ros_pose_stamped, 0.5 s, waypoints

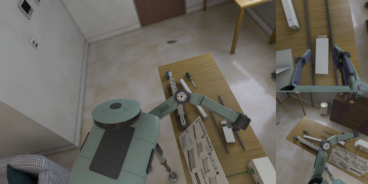R 431 -565 898, 32 16 -93, 33 -94 -5, 66. Base. Camera -170 -431 2170, 48 39 -79, 31 -91 -26
pose: {position: {x: 0.4313, y: -0.5651, z: 0.8985}, orientation: {x: -0.970, y: -0.159, z: -0.174, w: 0.052}}
gripper: {position: 0.0662}
base: {forward: 0.0000, left: 0.0000, turn_left: 0.000}

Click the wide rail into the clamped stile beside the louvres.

pose: {position: {x: 0.4134, y: -0.5687, z: 0.8854}, orientation: {x: -0.947, y: -0.148, z: -0.281, w: 0.046}}
